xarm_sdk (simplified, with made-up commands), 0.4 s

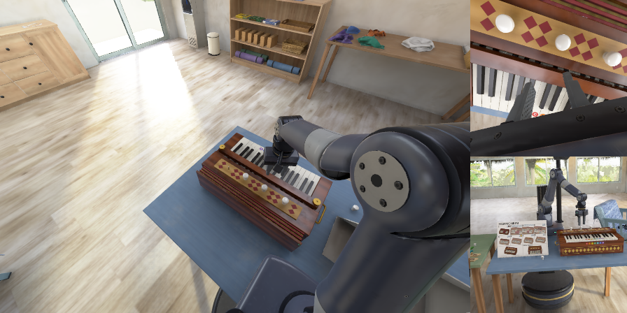R 385 301 226, 0 0 -100, -56 83 0, 44. Base. Camera 1 201 775, 50 38 -78, 61 -79 0
arm.set_servo_cartesian([385.3, 300.9, 226.4, 180.0, 0.2, -145.6])
arm.set_gripper_position(343)
base.move(0.0, 0.0, 0.0)

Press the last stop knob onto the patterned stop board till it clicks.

arm.set_servo_cartesian([437.6, 214.1, 227.4, 180.4, 0.2, -154.9])
